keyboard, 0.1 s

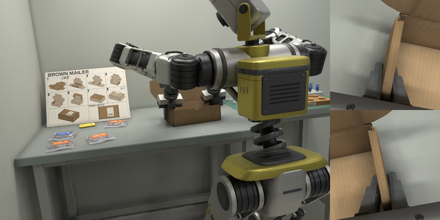R 212 358 1421, -4 90 43, 96 -9 27, 15. L -11 359 1360, -16 90 41, 96 6 26, 11. Base. Camera 386, -2 23 97, 100 7 0

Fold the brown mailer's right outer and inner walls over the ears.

R> a1 r1 j2 x5 L> x4
